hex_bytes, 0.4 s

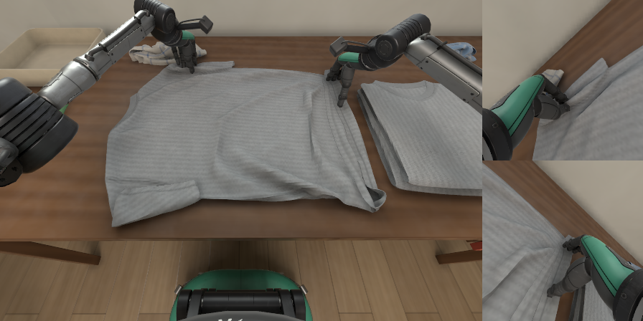R 278 379 489, 0 100 1, 0 -1 100, 96, tips 15 -10 123, 21 104 125, 4 104 125, -13 104 122, -28 103 103. L -158 377 596, 0 100 4, -7 4 -100, 0, tips 15 -38 125, 21 -53 126, 8 -52 126, -12 -47 122, -28 -49 109. Base. Head 0 45. Camera 1198, 0 84 54, 100 0 0

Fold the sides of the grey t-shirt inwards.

8008008008008008000008008008008007E98008008008008008008008008008007C58376D1800800800FFF800800800800800800800800800800800800800800800800800800800800
